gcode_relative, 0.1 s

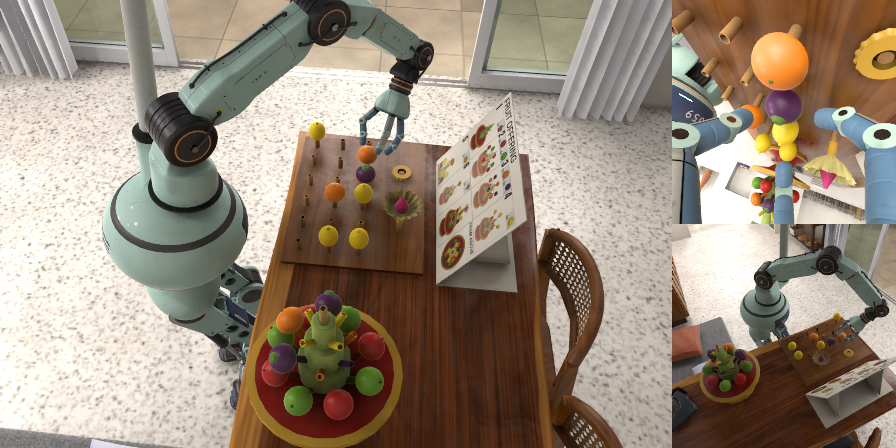R 455 61 897, -51 -39 -77, 61 -79 0, 63, tips 0 -39 146, 34 20 147, -34 20 147. Base. Camera -29 -1016 1997, 21 60 -77, 95 -32 1

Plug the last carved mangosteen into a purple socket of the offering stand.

G91 G1 X-4.5 Y-2.5 Z-6.0 A0.0 B0.0 C0.0 S62.9
